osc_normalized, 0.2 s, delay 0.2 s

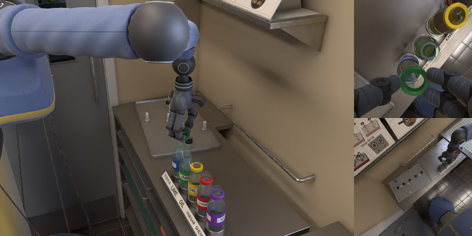R 589 -336 241, 0 0 -100, -83 -56 0, 32, tips 0 -28 176, 15 27 178, -15 26 177. Base. Camera 196 -1327 919, 30 81 -50, 94 -35 0

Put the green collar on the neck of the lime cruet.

[-0.003, -0.064, -0.021, 0.001, -0.001, -0.018, 0.78, 0.000, 0.000, 0.000, 0.000, 0.000, 0.000, 0.000, 0.000, 0.000, 0.000, 0.000, 0.000]
